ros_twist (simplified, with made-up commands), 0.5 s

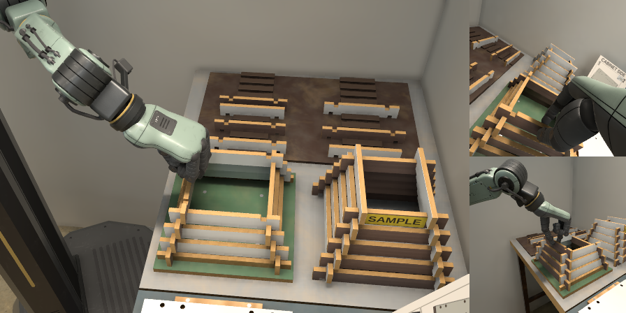R 276 -268 146, 11 0 -99, 83 -55 9, 1, tips 20 41 149, 22 68 151, 8 54 76, -13 52 68. Base. Camera 160 -864 818, 22 65 -73, 94 -34 -2

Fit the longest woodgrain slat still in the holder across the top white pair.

twist: {linear: {x: 0.160, y: 0.024, z: 0.100}, angular: {x: -0.13, y: 0.09, z: 0.54}}
gripper: {position: 0.001}
thumb: {thumb_x: -0.002, thumb_y: -0.002, thumb_z: 0.000}
index: {index_x: -0.001, index_y: 0.003, index_z: 0.000}
middle: {middle_x: 0.000, middle_y: -0.002, middle_z: 0.013}
ring: {ring_x: 0.000, ring_y: -0.003, ring_z: 0.014}
cmd_vel: {linear: {x: 0.000, y: 0.000}, angular: {z: 0.000}}
